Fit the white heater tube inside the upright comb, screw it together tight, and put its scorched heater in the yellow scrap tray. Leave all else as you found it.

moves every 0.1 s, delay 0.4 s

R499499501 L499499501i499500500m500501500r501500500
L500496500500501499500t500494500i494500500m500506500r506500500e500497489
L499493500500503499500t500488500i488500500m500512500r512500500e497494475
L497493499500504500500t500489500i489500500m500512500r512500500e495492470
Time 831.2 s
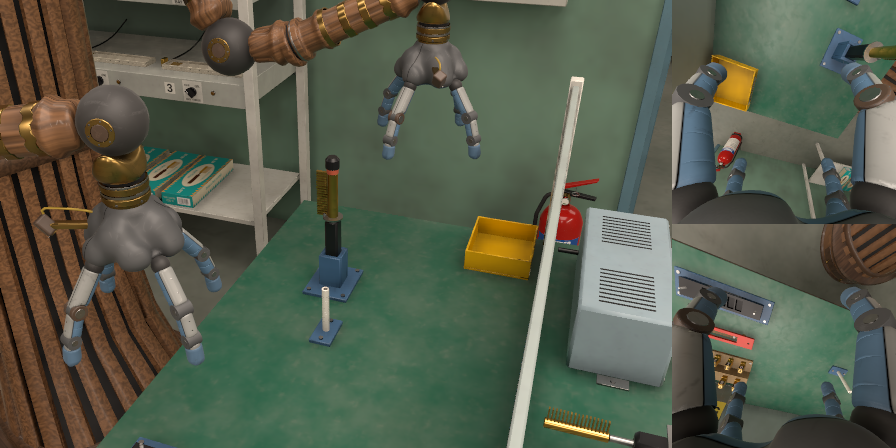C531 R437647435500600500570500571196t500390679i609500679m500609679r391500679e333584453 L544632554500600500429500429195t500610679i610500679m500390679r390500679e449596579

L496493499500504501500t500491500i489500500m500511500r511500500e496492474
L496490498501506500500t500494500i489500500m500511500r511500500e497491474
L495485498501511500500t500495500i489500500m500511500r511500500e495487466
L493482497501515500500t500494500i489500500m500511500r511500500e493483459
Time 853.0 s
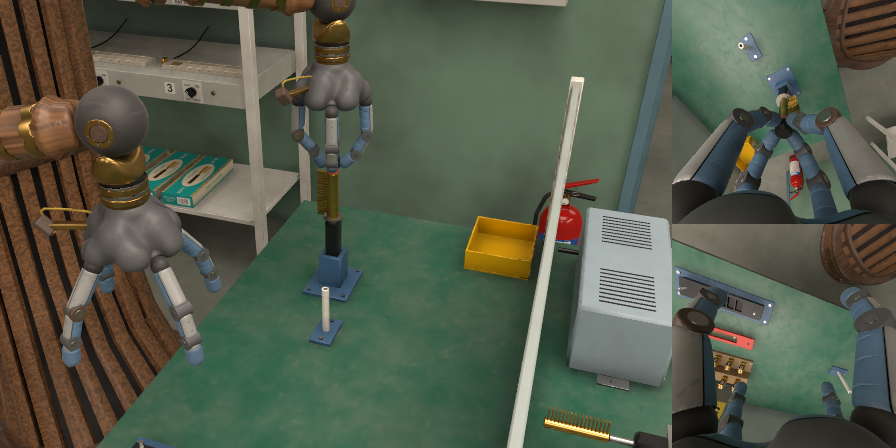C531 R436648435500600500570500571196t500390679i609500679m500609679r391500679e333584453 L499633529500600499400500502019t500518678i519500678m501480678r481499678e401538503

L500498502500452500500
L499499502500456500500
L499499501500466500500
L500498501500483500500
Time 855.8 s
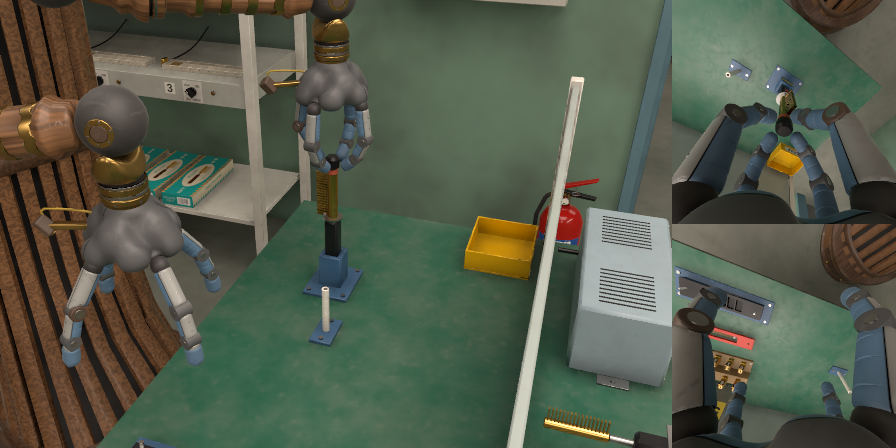C531 R436648435500600500570500571196t500390679i609500679m500609679r391500679e334584452 L499632528500600500420500561035t500527678i527500679m500472679r473500679e398546507

L500500502499554501500
L500500502500554500500e503531524
L500500502500553500500
L500500501499553500500e506530528
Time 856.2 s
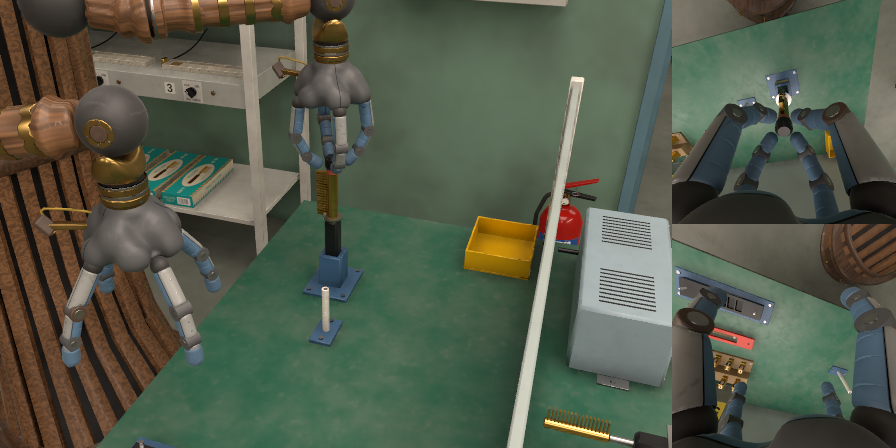C531 R436648435500600500570500571196t500390679i609500679m500609679r391500679e334584452 L499632529500600501478499597035t500527678i527500679m500472679r473500679e396559514

L500500502499553500500
L500500502499550500500e509526528
L500500502500544501500
L500500502500527501500
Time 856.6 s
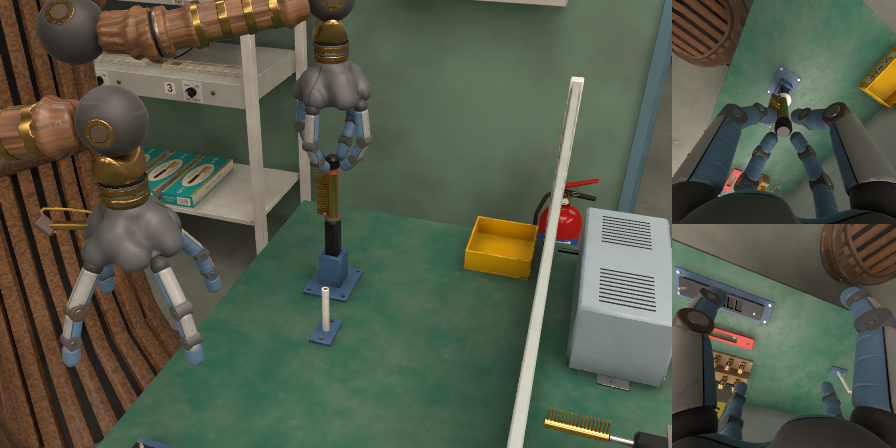C531 R436648435500600500570500571196t500390679i609500679m500609679r391500679e334584452 L499632529500600501564499577035t500527678i527500679m500472679r473500679e395573526

L499500502499510500500
hold
hold
hold
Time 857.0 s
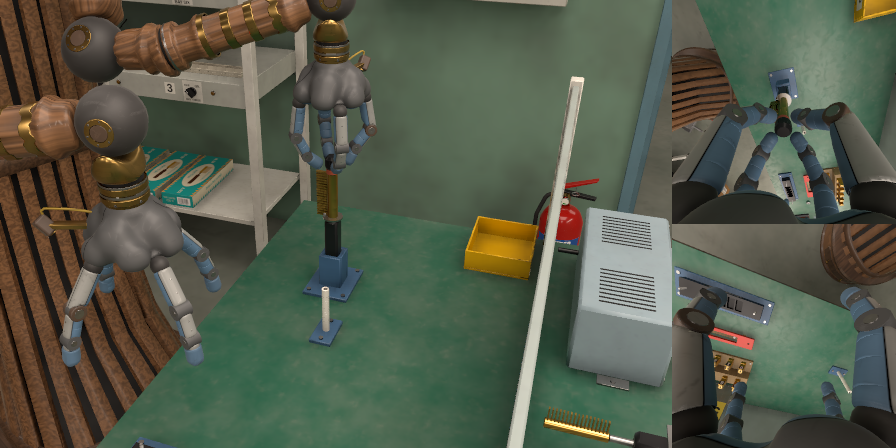C531 R436647435500600500570500571196t500390679i609500679m500609679r391500679e334584452 L499632528500600501597500523035t500527678i527500679m500472679r473500679e398585538

hold
hold
hold
hold
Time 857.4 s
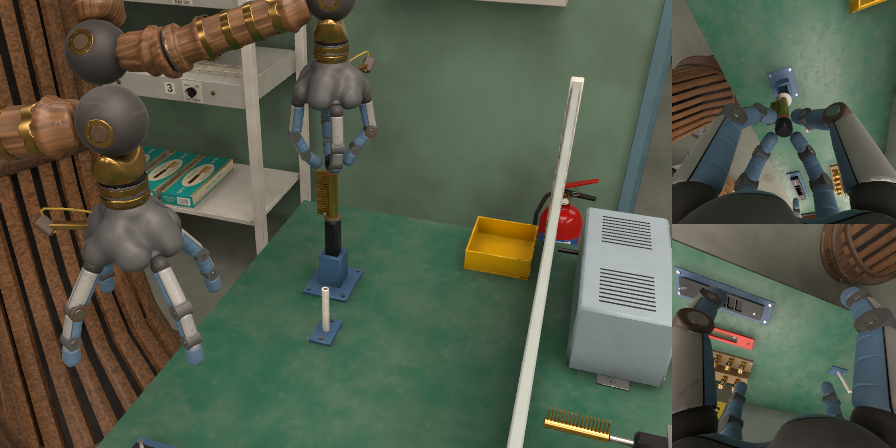C531 R436647435500600500570500571196t500390679i609500679m500609679r391500679e334584452 L499632529500600500599500514035t500527678i527500679m500472679r473500679e398587541

L500499501500499500500t500496500i496500500m500504500r505500500
L500499501500498500500e501495494
L499499501500496500500i496500500m500505500r505500500
L499500501500495500500t500496501i495500500m500505500r506500500
L500500501500494500500m500505500r505500500
L500499501500490500500t500496500i495500500m500505500r506500499
L500499502500477500500t500499499i498500499m500502499r503500498e498487484
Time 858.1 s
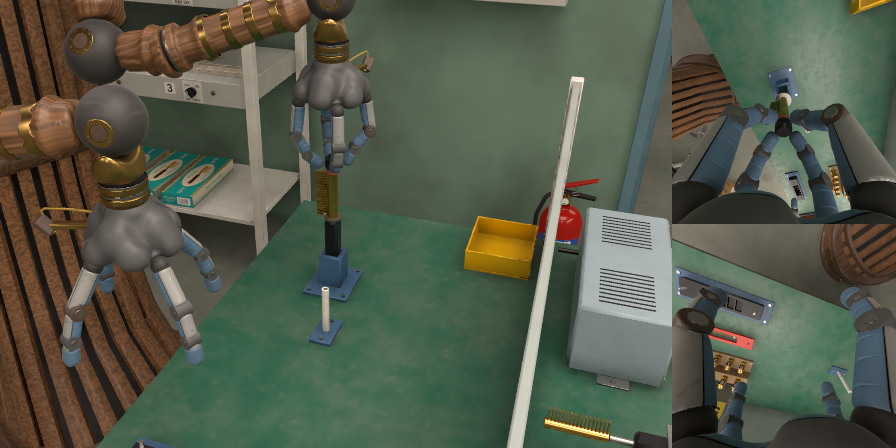C531 R436647435500600500570500571196t500390679i609500679m500609679r391500679e334584452 L499632529500600500599500516030t500524678i525500679m500475679r476500679e398586540

L500500502500464500500t500492495i488500493m500511493r513500493
L500500501500454500500t500485491i479500487m500521487r522501487e497473471
L499499501500449500500t500481489i473499483m500527483r528501482
L499498501500447500500e499467469
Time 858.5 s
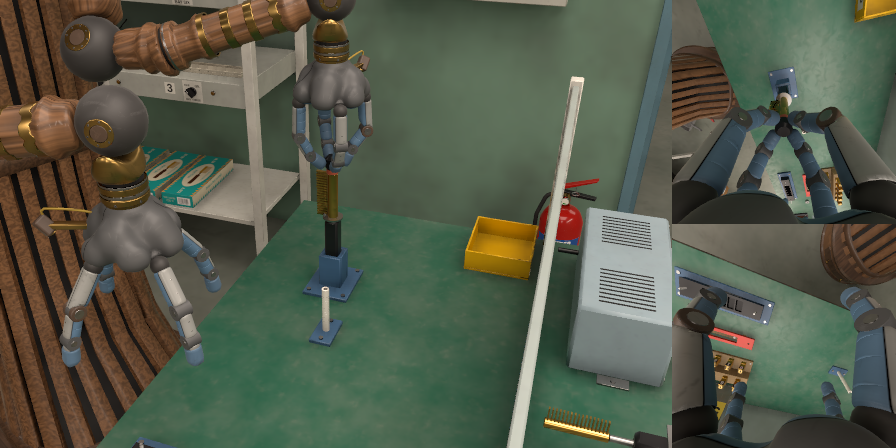C531 R436647435500600500570500571196t500390679i609500679m500609679r391500679e334584452 L499632528500600500597500524023t500521680i522500679m500479679r479500680e398585538

L500498501500446500500m500525484
L500498501501446500500e503466472
L500498502501446500500
L499498501500446500500e506466477
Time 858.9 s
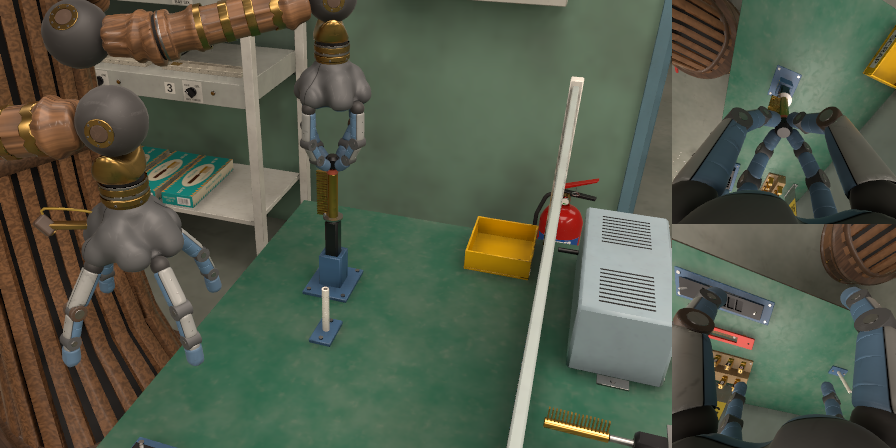C531 R436648435500600500570500571196t500390679i609500679m500609679r391500679e334584452 L499633529500600499561501580019t500519678i520500678m500481678r482500678e396574527

L500498502500446500500
L500498501500447500500e509468482
L500498501500449500500
L500498501500449500500
